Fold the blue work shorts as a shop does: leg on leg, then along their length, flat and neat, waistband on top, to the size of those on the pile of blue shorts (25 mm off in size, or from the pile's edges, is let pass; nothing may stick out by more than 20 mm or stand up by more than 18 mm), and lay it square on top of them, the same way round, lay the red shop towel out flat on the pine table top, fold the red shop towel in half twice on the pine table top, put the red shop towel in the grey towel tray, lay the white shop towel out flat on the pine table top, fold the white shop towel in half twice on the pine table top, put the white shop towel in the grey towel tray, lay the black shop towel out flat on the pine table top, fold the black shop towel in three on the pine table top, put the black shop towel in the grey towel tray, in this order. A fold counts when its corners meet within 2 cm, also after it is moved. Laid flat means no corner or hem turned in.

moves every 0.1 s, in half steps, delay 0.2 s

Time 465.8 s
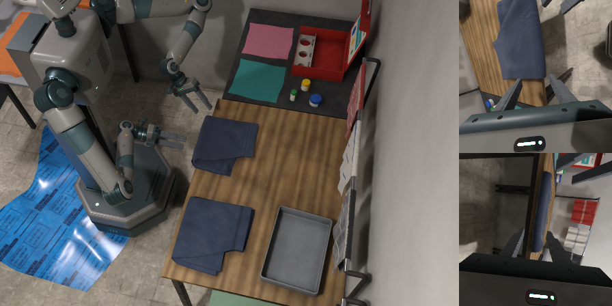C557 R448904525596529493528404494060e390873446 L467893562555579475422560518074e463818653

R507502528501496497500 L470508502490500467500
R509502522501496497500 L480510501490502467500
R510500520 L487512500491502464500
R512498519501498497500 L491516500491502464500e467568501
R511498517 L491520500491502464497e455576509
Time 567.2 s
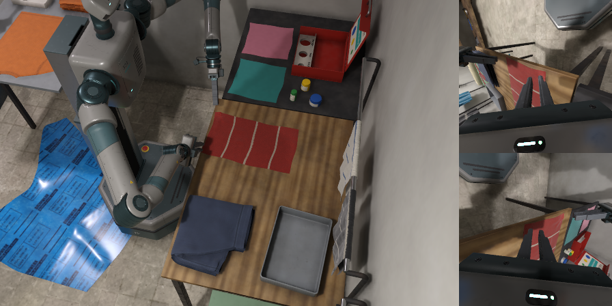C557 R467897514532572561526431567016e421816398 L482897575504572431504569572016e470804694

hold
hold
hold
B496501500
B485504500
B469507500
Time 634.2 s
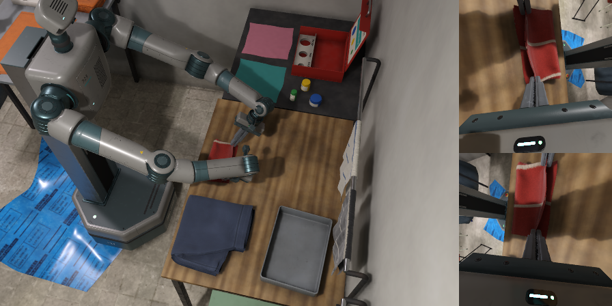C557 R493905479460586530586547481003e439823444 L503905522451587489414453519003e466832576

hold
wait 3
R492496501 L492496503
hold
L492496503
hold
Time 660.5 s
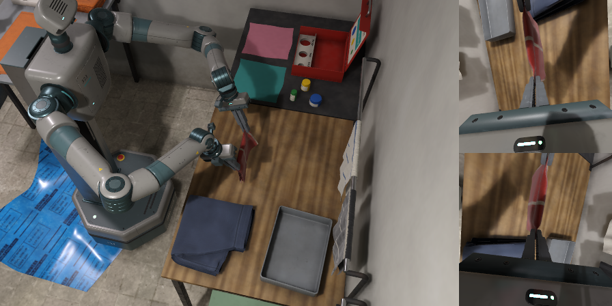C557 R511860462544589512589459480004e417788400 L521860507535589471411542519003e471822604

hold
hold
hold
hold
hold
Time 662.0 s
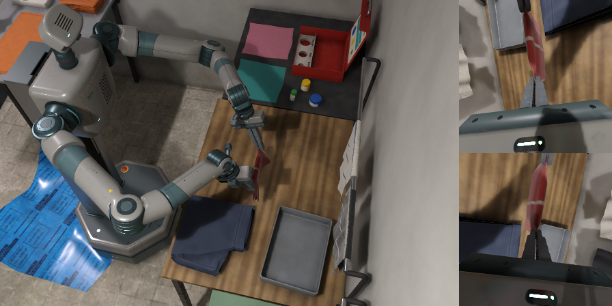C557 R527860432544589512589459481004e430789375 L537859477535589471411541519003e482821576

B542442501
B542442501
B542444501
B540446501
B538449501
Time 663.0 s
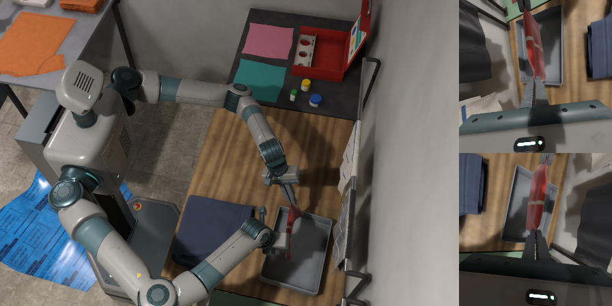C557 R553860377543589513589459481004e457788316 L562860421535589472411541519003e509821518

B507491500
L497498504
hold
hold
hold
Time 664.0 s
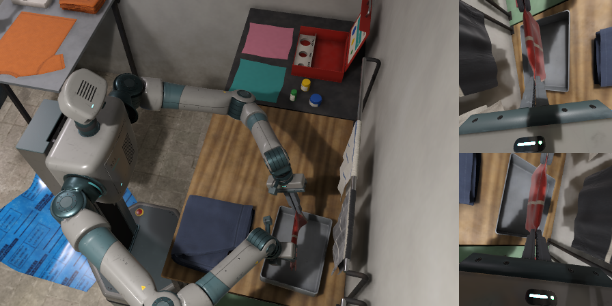C557 R556860372544589512589459482004e460789311 L565860416535589472411541518003e511821512

hold
L498498502
hold
hold
hold
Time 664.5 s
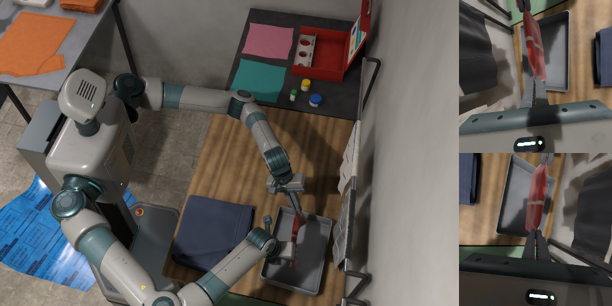C557 R556860372544589512589459482004e460788311 L565860417535589472411541518003e511821513

hold
R502500502 L506502501
R510506501500502500500 L514506500500502500500
R518512502500504500500 L526512499500504500500
R524516501500506500500 L534516498500506500500
R528520500500506500500 L540518497500506500500
R529520502500506500500 L542520497500506500500
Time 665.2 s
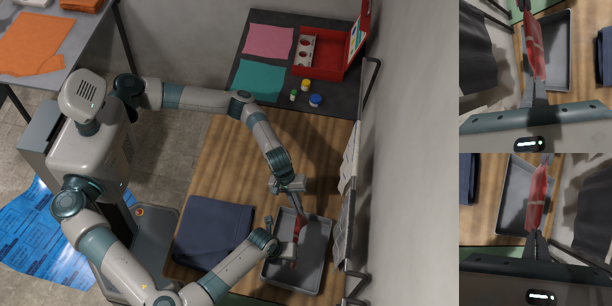C557 R558861372544589512589459480004e461790312 L567861416534589471411541520003e511821511

R528522500500506500500 L542520497500506500500
R528522500500508500500 L540522497500506498500
R528524498500508500500 L538524497500506498500
R528526496500508500500 L538526497500506498500
R530528496500506500500 L536528495500506500500
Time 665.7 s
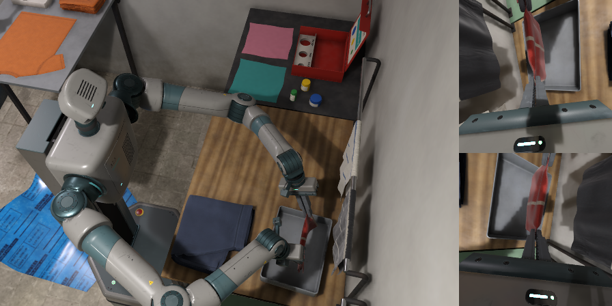C557 R564866372544589510588459476004e465793317 L576866415533590470412540524003e511822507

R530530496 L533530494
R529534494 L531532494
R527536492 L529534492
R527536490 L528536494
R523538491 L521538493
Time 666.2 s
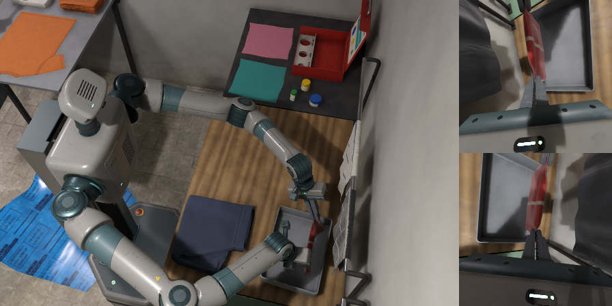C557 R571874370544589509588460474004e469798322 L585873414532590469412540527003e511823502

R514540496e511524521 L512542496500500498500
R502542500498502498500e510522517 L500544500
R489540505498502496500 L486542504498500496500
R477540509 L477538507498500496500
R467534510499500496500 L469534512498500496500
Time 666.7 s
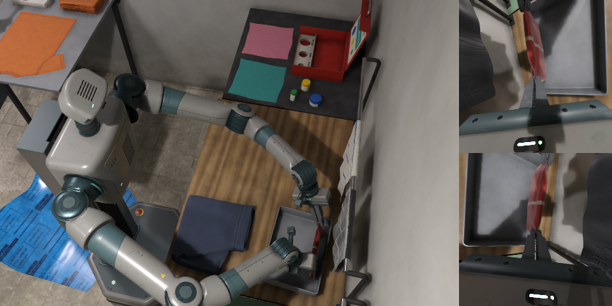C557 R574881369545589508587459473004e470802324 L588882413532589469413541527003e510827499

R463532511499500496500 L465530513499500496500
R461528511499500496500 L463528513499500496500
R461528513499500496500 L461528511499500496500
R461528513499500496500 L461528513
R461530513499500496500 L459530513498502496500
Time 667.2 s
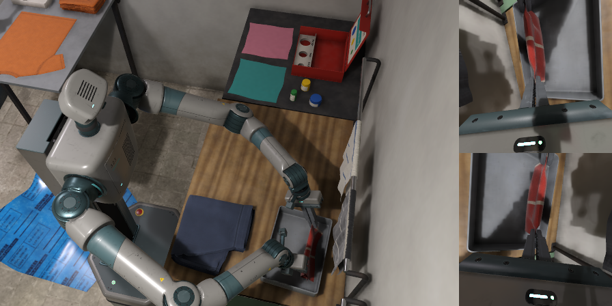C557 R568889371548588507586456473004e467806321 L581889415536588468414545526003e507834506

R461530513499500496500 L461528513e486522530
R461530511499500496500 L461530513498500496500
R461530511499500496500 L463528511499500496500
R461530513499500496500 L463532513499500496500
R463530513498500496500 L463532511499500496500
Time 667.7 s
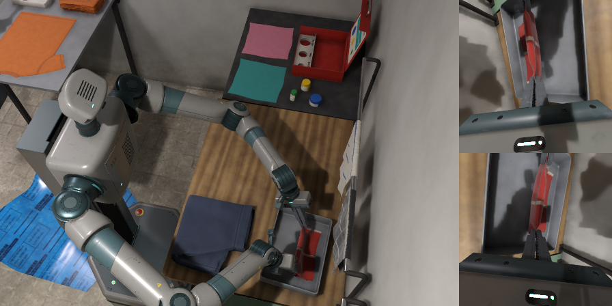C557 R561895373550586507584453474004e464810317 L574895417538586467416547526003e504839513

R463530513 L463532513
R463530511 L463532513500500498500
R463532511500500498500 L465530513500500498500
R471526510e494516499 L469526510
R477520507 L477520507
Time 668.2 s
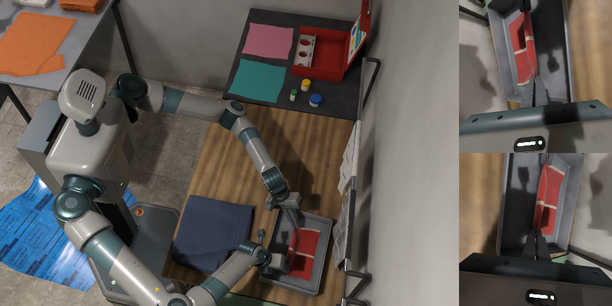C557 R553903376552585506583451474004e461815316 L566903420540585466417549526003e500845518

R487512506
L492506503
hold
hold
hold
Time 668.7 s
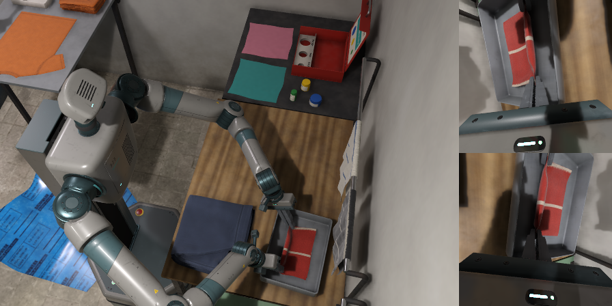C557 R550906377553585506583450474004e460817315 L564905420541585466417550525004e499847520

hold
hold
hold
R496498502
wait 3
R498496502500500500510 L498498500500500500510
R498496502500500500514 L498498500500500500514
R498494500 L498496500
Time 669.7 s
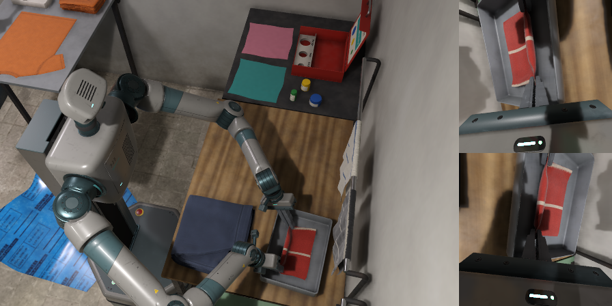C557 R550906377553585506583450474010e460817315 L563905420541585466417550525004e499847520

R498494500
L498494500
hold
hold
hold
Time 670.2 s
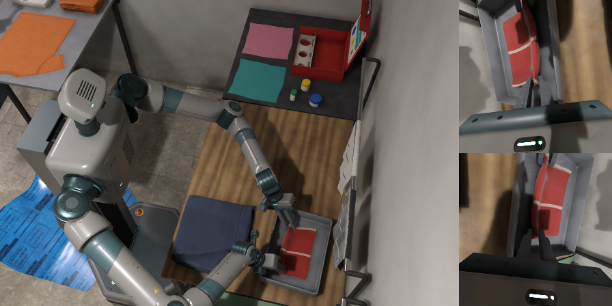C557 R550905377553585506583450474018e460817315 L563905420541585466417550526018e499847520

hold
hold
L498496502
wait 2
R492490501 L493492505
R486484502 L489484507
R480472503 L481474510
R476466505 L479464511
R474460505500500498500 L477460511
R474458505 L477458511498500498500
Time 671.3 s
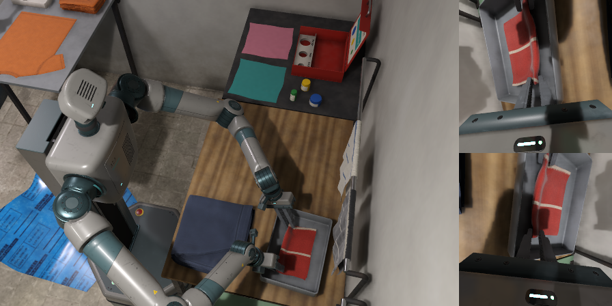C557 R548903377553585506583450474018e459815313 L562903421541585466417550526018e499846522

R476456505498500498500 L477458511
R479456507498500496500 L477456507
R479456507 L477456507500500498500
R479456507 L477456507499500496500
R479456507500500498500 L477456507
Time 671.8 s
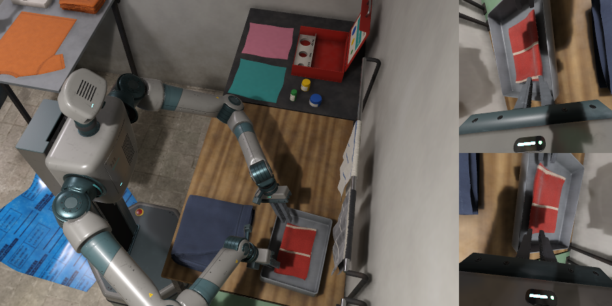C557 R543894378554584505582449475018e457812310 L557894423542584465418551525018e499844526

R479456509 L479458507
R483464506500500498500 L483464506500500498500
R487472506 L486472504
R490484503 L492482503
hold
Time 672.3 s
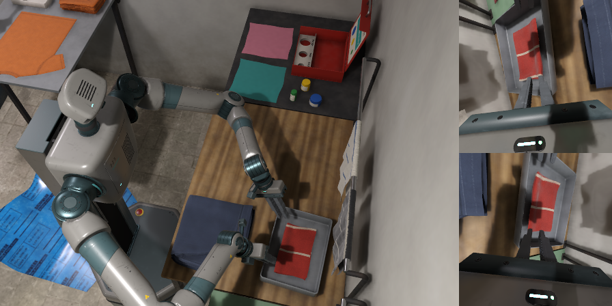C557 R540886379555583505581447475018e455808308 L553886424543583465419553525018e500841529

hold
hold
R498490500495494495500 L499490504499504494500
R500482498493490489504e498490496 L497482508500508488504
R499472496488482481500 L496472513501512478500
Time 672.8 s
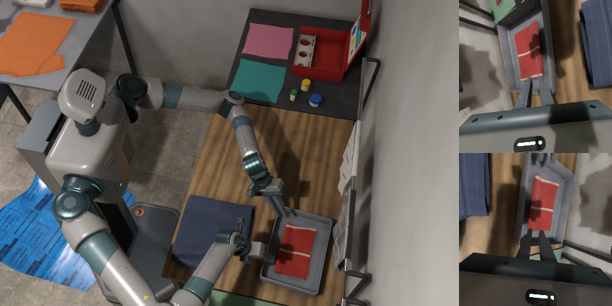C557 R539885380556583505581447475018e455808308 L553884425544583465419553525018e500841529

R499464494485478476504 L496466517502516471503
R499462492482474472500 L497462521502518467500
R499460492482474470503 L497460521502518466503
R499462494482472470500 L497462521502518466500
R499462494482472470500 L499462520502518466500
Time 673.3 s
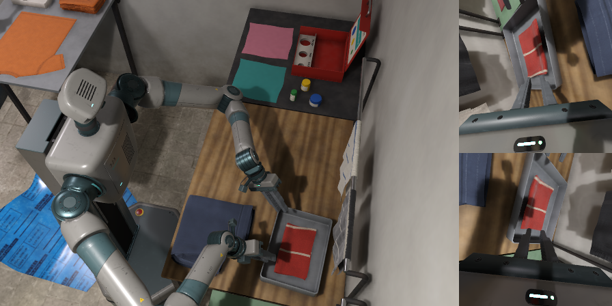C557 R539878378568573506573432494027e451806304 L552878428555574461434567534027e498840537

R499462494482472472500 L499464522502520466500
R499464494482474472505 L499464520502520466505
R499464494480474470500 L499464522502520466500
R497466494480474470500 L499464522502518466500
R497466494482474470500 L499466522502518466500
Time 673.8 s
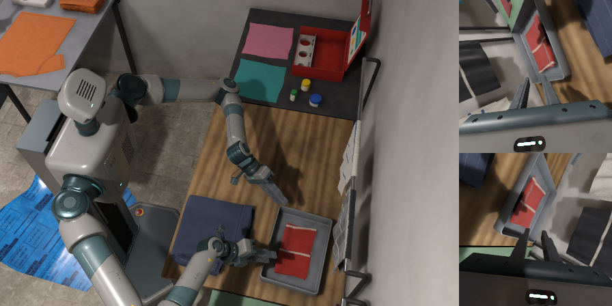C557 R540871377580559512557420516032e444806299 L552871432565559453457580542032e494839547

R497468492482474470504 L499468522504518465504
R497470494480474470500 L499470522504518465500
R497470494480476468503 L499470522503518463500
R497470494480480468500e470514486 L501470524505518461500
R495470495480482466500e472518489 L501472524505518461505
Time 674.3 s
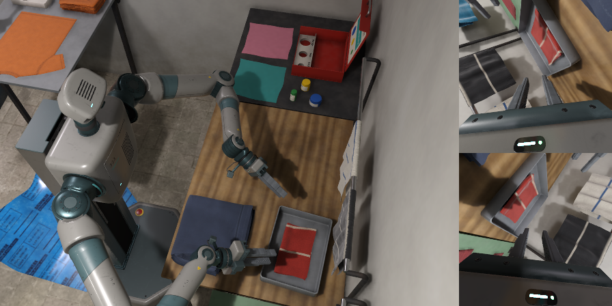C557 R539864375589542521532413539039e436808294 L553864437572542445487587548036e488839557

R495472495478484467500 L501472524505516461500
R495472495477484465504 L501472524505516459500
R495472495477484465500 L499472522505516459500
R495472495479484464500 L501474524507516459504
R495474495480482466500 L501474522505516459500
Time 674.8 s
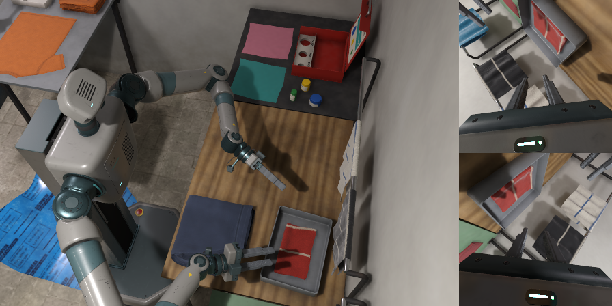C557 R539859374593525526508416553043e430813292 L553859441574525438515584551041e481840565

R495474495480484466504 L501474524505516459500
R495476495478484467500 L501476524505518459500
R493476495477484465500 L501476526507516459504
R493478495477484465500 L501478526507516461500
R493478495480484466503 L501478524505516461500
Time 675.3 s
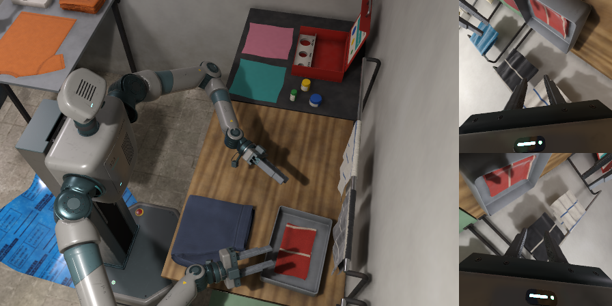C557 R538854373594507534482426565047e423818290 L554854446571506430544574551049e473843572

R494482497482486472500e486516500 L501482520504514467500
R494488497485488478500e492508499 L500488516503510475500e463544495
L499494510502506486500e479528495
R496496501 L499496506501502492500
hold
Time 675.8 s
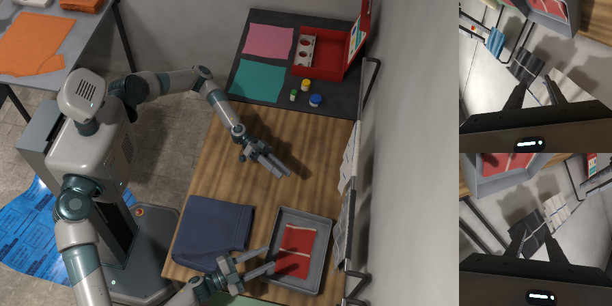C557 R537851372590495543463440571050e419821289 L554851450564494424563560549049e465851573

hold
R498496500
hold
B500504500
B501513500
B502527500
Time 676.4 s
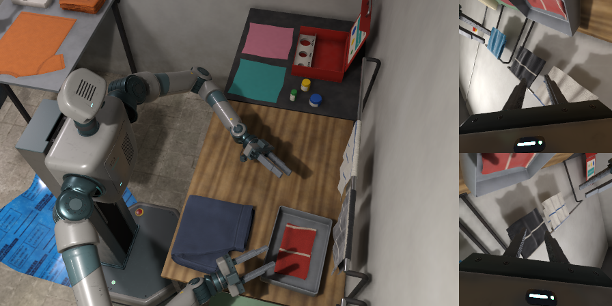C557 R537851372590494543462440571050e419821290 L554851450564494424564559549049e464852573

B504541500
B505553500
B506560500
B506564499
B506563499
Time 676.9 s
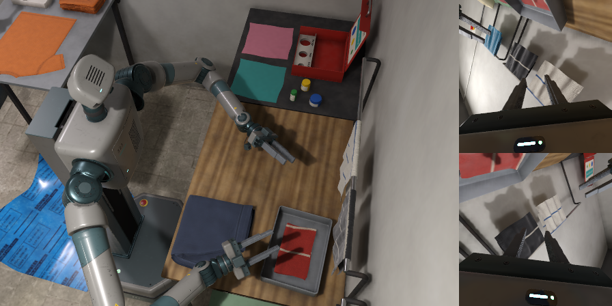C557 R544851393590494544462441571050e426821311 L561851471564493424564559549049e470852594

B506559500
B505552500
B504542500
B503529500
B502515500
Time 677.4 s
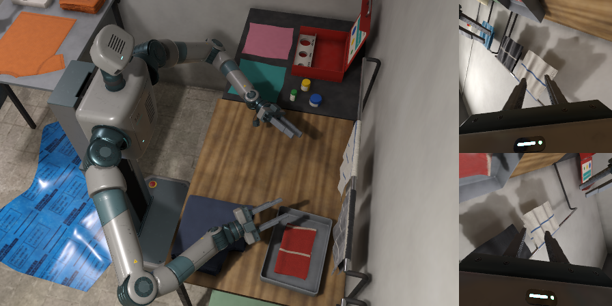C557 R553851421590494543462441571050e434821338 L570851499564493423564560548049e479852621

hold
hold
hold
hold
hold
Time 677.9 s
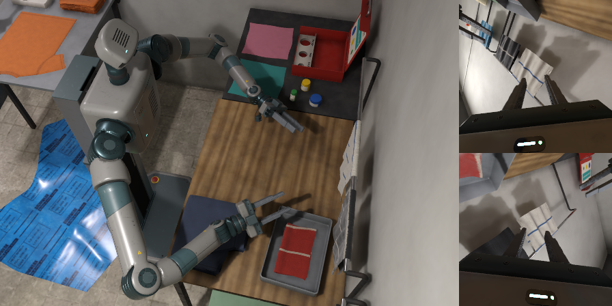C557 R553851423590494543462440571050e435821341 L571850501564494423564559549049e481852624

hold
hold
hold
R510500497498498498500 L510500497501500496500
R525500493493498495500 L526502495503502494500
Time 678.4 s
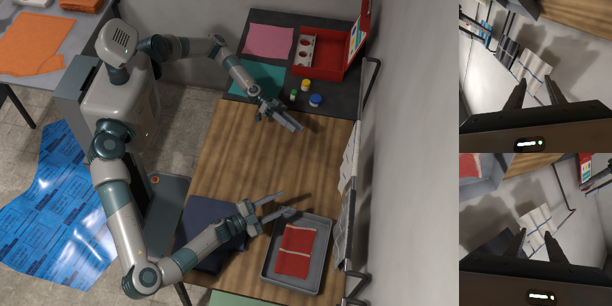C557 R554851424590494543462441571050e435821342 L571851502564493423564559549049e481852625

R545502488487496492500 L545506490504504487500
R560506484482494488500 L559508486506506485500
R568506483480494486500 L567512485508506481500
R570506483478492487500e553498523 L571512485510504481500
R570506483478492487500e558490525 L569514485509504479500
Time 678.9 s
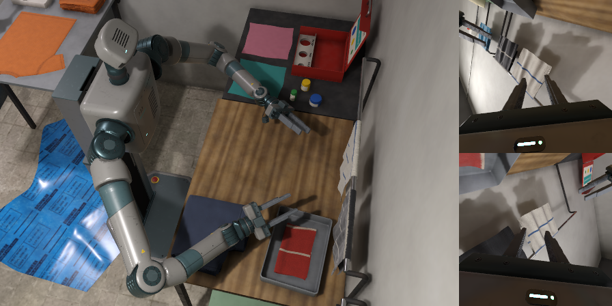C557 R563852421588493547456449574050e440823344 L580852500561491421570552548049e481861615

R568506483476492485500e562486526 L569510485509506479500
R567506485476492485500e564486530 L567510485509506477500
R565506485474492483500e565484532 L565508485511506476500
R563506486476492483500 L560506484511506476500
R559506490478492485500 L558504482509506477500
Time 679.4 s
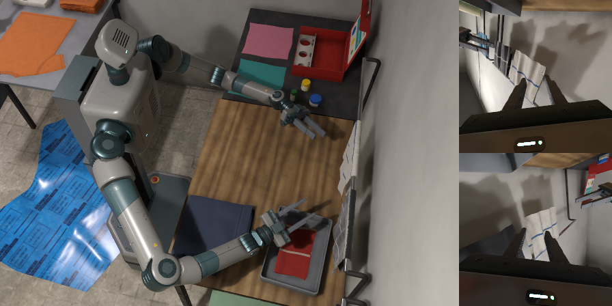C557 R578854418584491553447467578050e452820349 L595855496555487418580537548049e484872594

R562506496482494486500 L555504475507506479500
R565508506484496488500 L556504466508504481500
R567508519486496488500 L551502455508504483500
R563508532488496487500 L544502448508504485500
R549504536491498489500 L530500450506504487500
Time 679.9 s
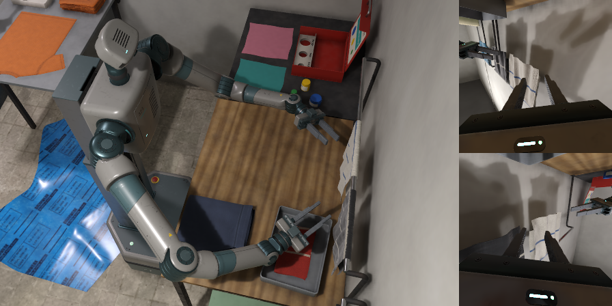C557 R591856417580490559441484579050e465819358 L607856491550484415586521546049e493871578

R532502532493498493500 L517498459505502489500
R515502522 L505498477
R504498512498500498500
L498496498502500500500
hold
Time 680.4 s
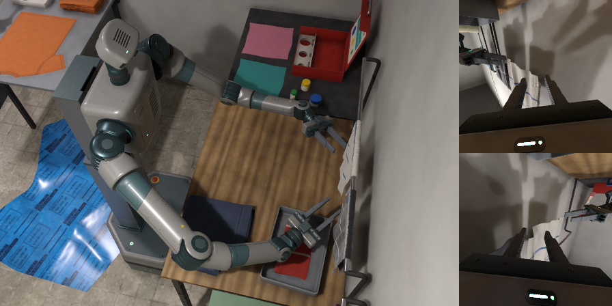C557 R598857423579489561438491578050e473821366 L611857483547484413588513545049e498869569

hold
hold
R503498504 L501496496
R509496509 L505496489
R518494518 L507494479
R525494521 L511494472
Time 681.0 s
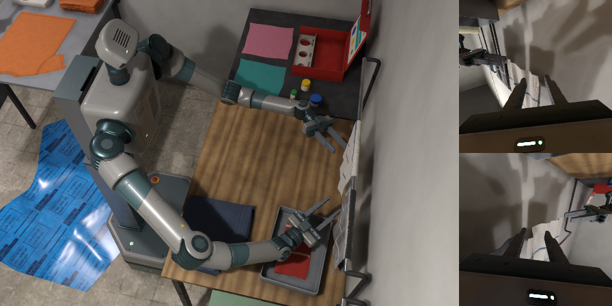C557 R599857423579489561439491578050e473821366 L612857482547484413588513545049e499868568

R527494525 L512492466
R527494525 L514490466
R523492521 L511492472
R518494518 L507492479
hold
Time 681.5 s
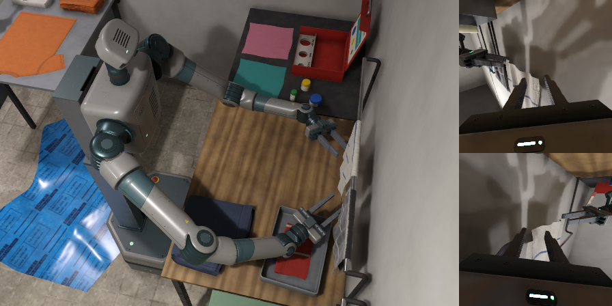C557 R604856427579489561438491578050e478822372 L614856476547484413588513545049e502866563

R503496506 L499494496
hold
hold
hold
R498498500500500500490 L498498500500500500491
